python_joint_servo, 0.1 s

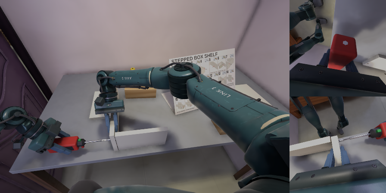R joints 79 8 -100 52 -63 93 -123, 459 -30 104, -54 13 -83, 25 97 -1, 18. L joints 78 42 -102 82 -62 60 104, 467 146 75, -18 -50 -85, 97 -25 -6, 42. Torso joints 403. Base. Head -22 42. Camera 107 -31 578, 69 -28 -67, -37 -93 0
right.servo_j([1.386, 0.132, -1.749, 0.907, -1.095, 1.618, -2.151])
right.gripper.move(0.018)
left.servo_j([1.357, 0.737, -1.785, 1.439, -1.086, 1.051, 1.807])
left.gripper.move(0.042)
torso.move(0.403)
base.move(0.000, 0.000, 0.000)
head.move(-0.382, 0.733)

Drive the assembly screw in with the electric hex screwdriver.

right.servo_j([1.383, 0.135, -1.742, 0.916, -1.089, 1.595, -2.139])
right.gripper.move(0.000)
left.servo_j([1.354, 0.737, -1.784, 1.455, -1.093, 1.027, 1.814])
left.gripper.move(0.032)
